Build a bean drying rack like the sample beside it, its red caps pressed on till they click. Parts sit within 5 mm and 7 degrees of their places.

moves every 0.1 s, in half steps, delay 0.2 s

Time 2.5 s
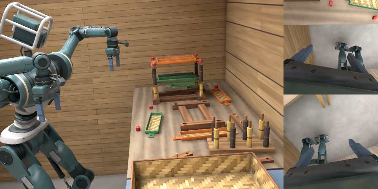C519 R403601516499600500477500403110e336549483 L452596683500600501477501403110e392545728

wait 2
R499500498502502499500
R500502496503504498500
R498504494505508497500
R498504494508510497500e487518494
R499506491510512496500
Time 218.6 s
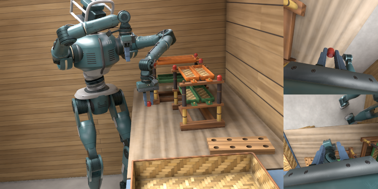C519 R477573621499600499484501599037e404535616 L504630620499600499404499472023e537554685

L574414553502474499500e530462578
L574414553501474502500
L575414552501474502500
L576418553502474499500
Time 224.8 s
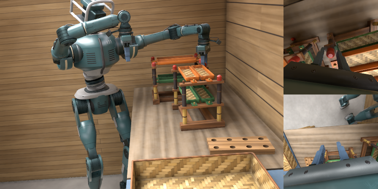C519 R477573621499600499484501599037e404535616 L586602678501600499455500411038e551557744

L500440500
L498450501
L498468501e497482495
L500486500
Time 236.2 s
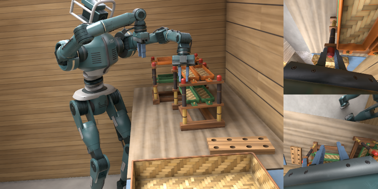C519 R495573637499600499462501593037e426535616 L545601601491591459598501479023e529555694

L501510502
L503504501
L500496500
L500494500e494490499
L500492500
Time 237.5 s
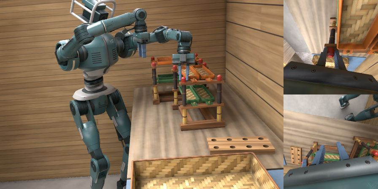C519 R496573637499600499462501593037e426535616 L545599601490592461598501479023e528553694

L500502500
L500508500
L501510502
L501510502
hold
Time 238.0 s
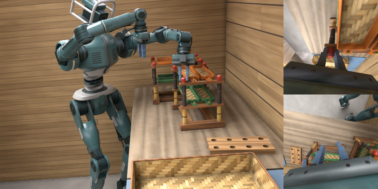C519 R496573637499600499462501593037e426535616 L545600601490592461598501479023e529553694

L500502500
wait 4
L500504500
hold
hold
L500504500500500500515
hold
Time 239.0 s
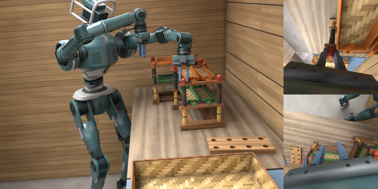C519 R496573637499600499462501593037e426535616 L545601601491592461598501479023e529554694

hold
hold
hold
hold
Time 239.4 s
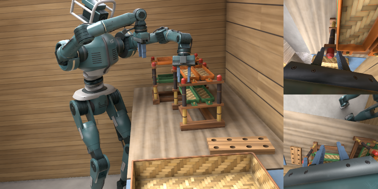C519 R496573637499600499462501593037e426535616 L545601601491592461598501479038e529554694

R490502499500498500522 L500488500
R470504498500494500500 L500468500
R444506498500488500500 L496458505500504500522
R418508498500484500500 L485460514503514501500
R404510497500480500500 L471474533506530498500
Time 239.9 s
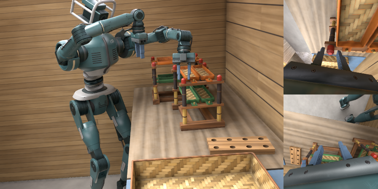C519 R489574637499600499458501591057e421535611 L545596601490592461597501478041e528552694

R401512497503478501500 L452490552510550496500e520482535
R402512496503480501500 L442502565510562494500e524484542
R405510496501480502500 L437512568510568494500e523492540
R421510498499484503500 L435514570510570494500e520496535
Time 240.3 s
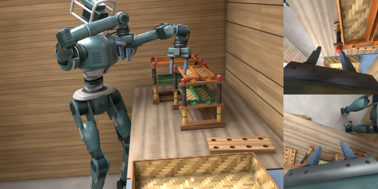C519 R471576636500600500446500584059e407537603 L537592610482594469588501452060e531549698

R445506499501488502500 L437514568509570492500
R468504499 L440514569508568490500
R487502499500498500500 L441510571507568489500
L441508571505570490500
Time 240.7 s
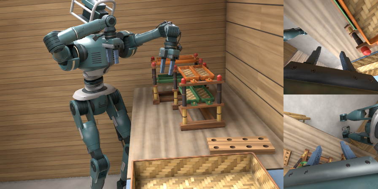C519 R455578635500600500437500578059e392540598 L522596627478597488546500411060e536547708

L441510571502570489500e508490523
L441510568501570487500e505486523
L442508565500568488500e505492518
L442508565498568489500e506494520
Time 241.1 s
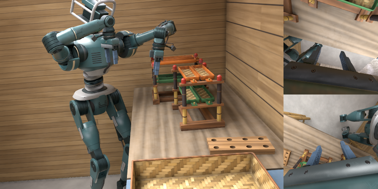C519 R455578635500600500437500577059e392541598 L509598643485599500493499400060e538545714

L442508565497568488500
L445508563495566489500
L447508558495562492500
L458506546496550493500
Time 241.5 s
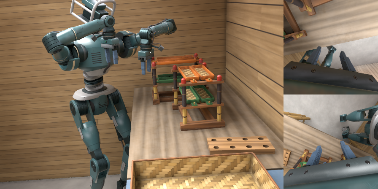C519 R454578635500600500437500577059e392541598 L496599657495600502444499417060e539544718

L472504530498534497500
L483502518499520498500
hold
hold
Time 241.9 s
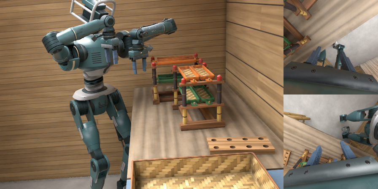C519 R455578635500600500437500577059e392541598 L489600665500600500423500436060e540544720

hold
hold
hold
hold
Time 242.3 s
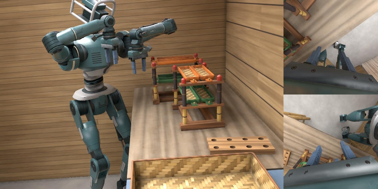C519 R455578635500600500437500577059e392541598 L489600665500600500423500436060e540544720

hold
hold
hold
hold
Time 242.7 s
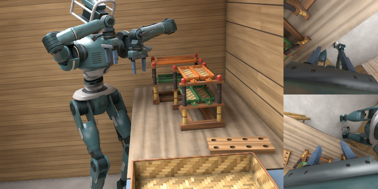C519 R455578635500600500437500577059e392541598 L489600665500600500423500436060e540544720

done
